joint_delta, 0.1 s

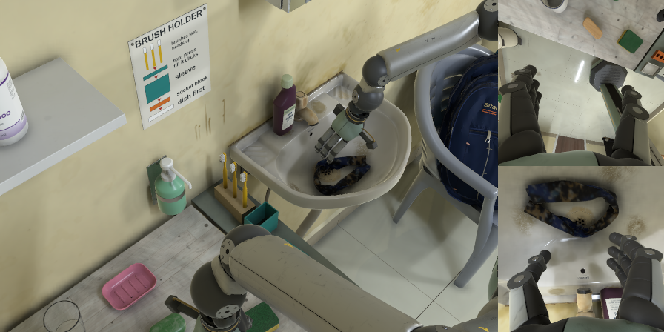R joints 97 48 -122 96 -54 -12 61, 590 -328 93, 26 -6 -96, 25 97 1, 91, tips 0 -58 146, 23 50 147, 0 50 147, -23 50 147. L joints -18 133 9 109 -62 33 -142, 460 446 339, 0 0 -100, 0 -100 0, 126, tips 0 76 145, 23 -74 147, 0 -74 147, -23 -74 147. Torso joints 858. Base. Camera 233 755 1259, 34 -57 -75, -85 -53 1

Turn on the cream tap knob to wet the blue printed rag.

R457492494478558452480484t500508499i500489500m500489500r500489500 B500500500
